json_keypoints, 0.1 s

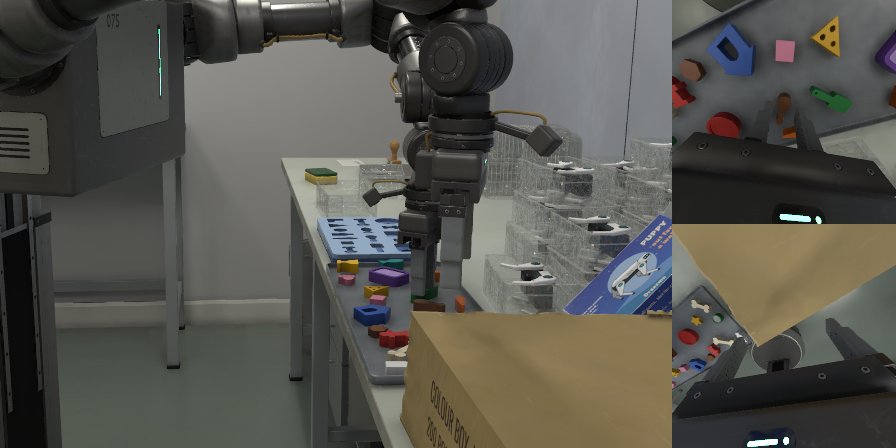R 582 -207 204, 0 0 -100, 0 -100 0, 110. L 498 223 50, 0 0 -100, 23 97 0, 31. Camera 656 -1138 452, -21 95 -22, 98 22 2
{"right": {"points": [581.7, -206.6, 324.1, 581.7, -141.6, 204.1, 581.7, -271.6, 204.1]}, "left": {"points": [497.5, 222.9, 169.5, 503.5, 247.3, 49.4, 491.8, 197.9, 49.6]}}

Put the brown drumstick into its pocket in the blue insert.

{"right": {"points": [581.9, -206.4, 323.9, 582.0, -141.4, 203.9, 581.8, -271.4, 203.9]}, "left": {"points": [498.3, 221.7, 156.3, 504.3, 246.1, 36.2, 492.5, 196.7, 36.4]}}
